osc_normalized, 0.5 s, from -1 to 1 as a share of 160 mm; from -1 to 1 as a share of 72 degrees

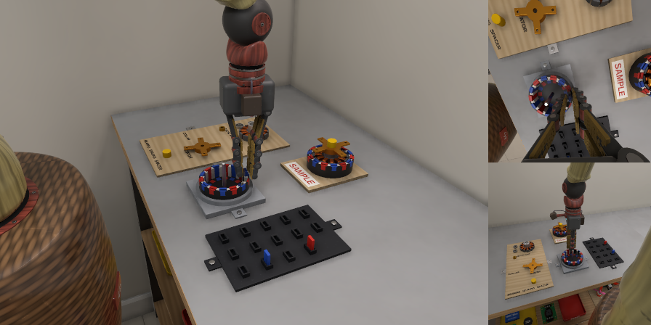R 443 193 58, -2 0 -100, 100 5 -2, 13. Camera 335 -479 471, 13 85 -51, 99 -16 -1

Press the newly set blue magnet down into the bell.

[0.012, -0.001, 0.066, 0.000, 0.000, 0.000, 0.79]
